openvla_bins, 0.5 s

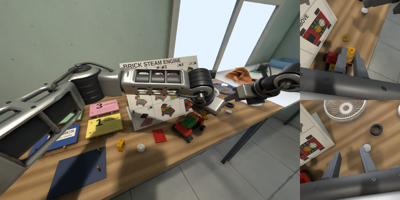R 384 -4 472, -1 27 96, 100 -2 2, 41. L 234 41 420, 52 40 75, 60 45 -66, 15. Base. Camera 1131, 0 -82 -57

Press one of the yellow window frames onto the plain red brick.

128 128 128 128 128 128 94 129 137 134 128 128 128 16 128 128 128
